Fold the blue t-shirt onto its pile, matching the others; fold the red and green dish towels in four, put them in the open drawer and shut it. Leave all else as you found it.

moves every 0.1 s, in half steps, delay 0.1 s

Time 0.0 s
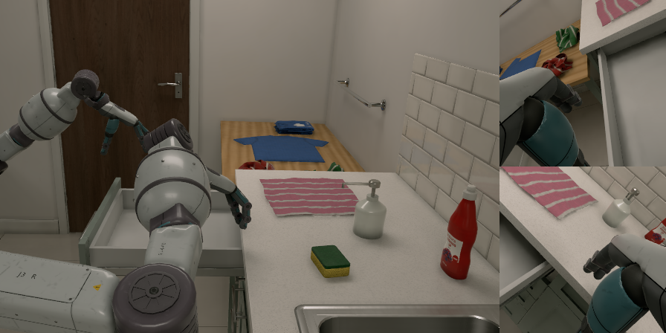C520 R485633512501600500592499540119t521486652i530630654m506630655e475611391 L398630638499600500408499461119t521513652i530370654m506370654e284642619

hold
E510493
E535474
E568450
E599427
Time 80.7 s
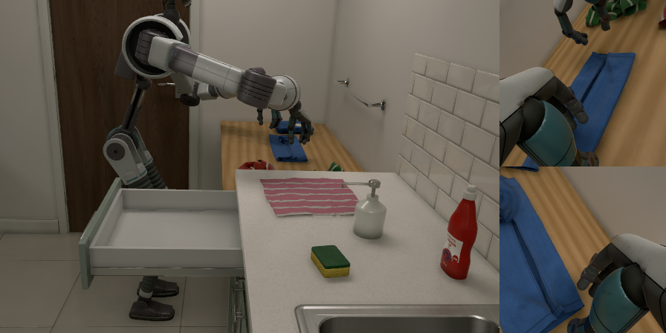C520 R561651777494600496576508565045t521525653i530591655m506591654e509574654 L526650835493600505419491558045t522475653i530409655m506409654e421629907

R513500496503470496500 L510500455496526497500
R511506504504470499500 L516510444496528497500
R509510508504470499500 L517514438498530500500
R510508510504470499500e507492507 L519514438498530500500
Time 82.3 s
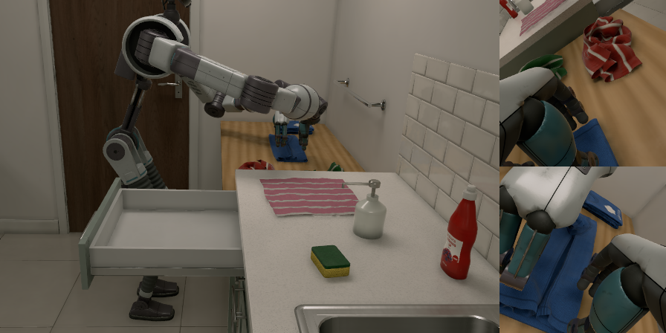C520 R569657782500600505498495600045t521525653i530591655m506591654e512581662 L540659786500600502492498600046t522475653i530409655m506409654e460637878

hold
hold
hold
hold
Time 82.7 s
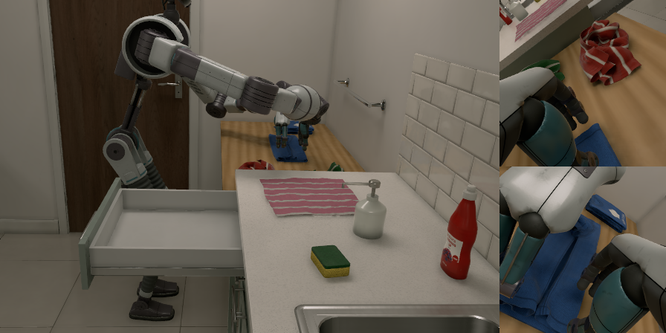C520 R569658782500600505495495600045t521525653i530591655m506591654e512581663 L541659784500600502495498600046t522475653i530409655m506409654e462637877

R503502496
hold
R500502498
hold
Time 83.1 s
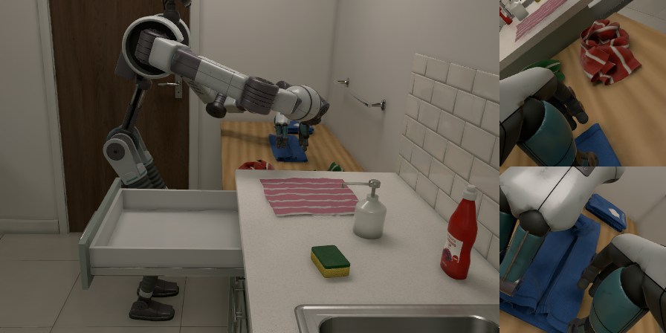C520 R569658782500600505495495600045t521525653i530591655m506591654e512581663 L541660784500600502495498600046t522475653i530409655m506409654e462637877

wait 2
R500500498 L500500498
R499500492 L499500494 B500500502
R499500486500502500500 L500500488500502500500 B501501505
R498500477500504500500 L500500480500504498500 B501502508
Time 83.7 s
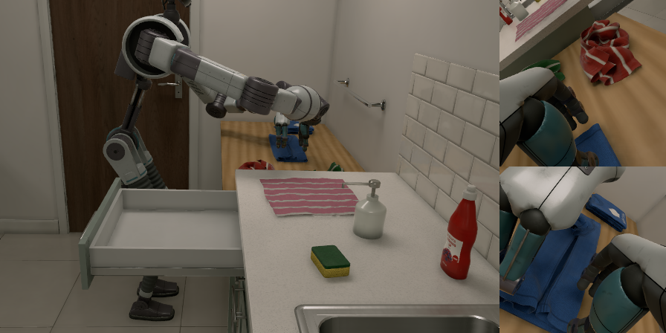C520 R569658781500600505495495600045t521525653i530591655m506591654e512581662 L541659784499600502495498600046t522475653i530409655m506409654e462637876

R499500471500504500500 L501500476500504500500 B501502510
R498500467500504502500 L500500471500504500500 B502502512
R500498459500506502500 L499500465500506500500 B502503514
R500500453500508500500e484490462 L499502459500506500500 B502504516
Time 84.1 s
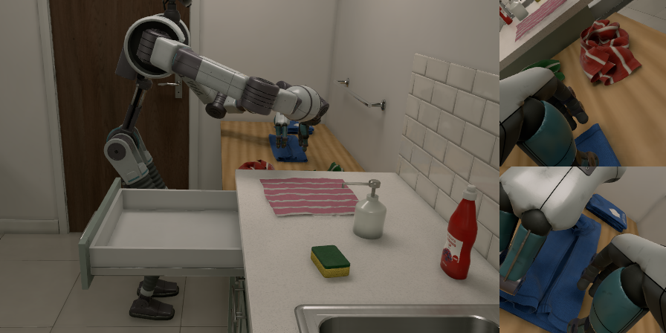C520 R569658781500600505495495600045t521525653i530591655m506591654e513581662 L541659784500600502495498600046t522475653i530409655m506409654e461637876

R497502448500508500500e479488456 L500502457500508500500 B502504518
R497500446500508500500e476490455 L499498452500508500500 B503504519
R499498440500508500500e473492452 L499496448500508500500 B503504521
R497502435500508500500e472494449 L499502444500508500500 B503504522
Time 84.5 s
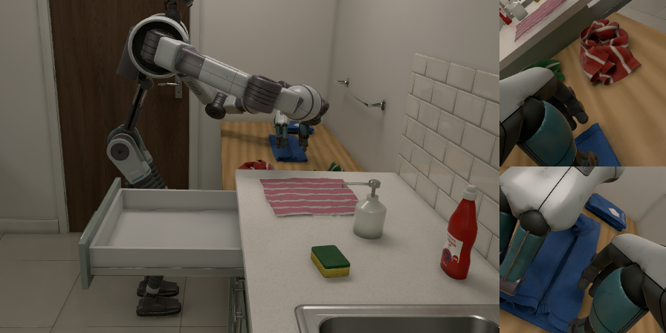C520 R569658781500600505495495600045t521525653i530591655m506591654e515579661 L541659784500600502495498600046t522475653i530409655m506409654e461638875

R498502433500508500500e469492448 L498502441500510500500 B503505523
R498498432500508500500 L497498441500510500500 B504505523
R497498432499510502500 L498498442498510499500 B504505524
R496502433499510502500 L499502442498510499500 B503505524
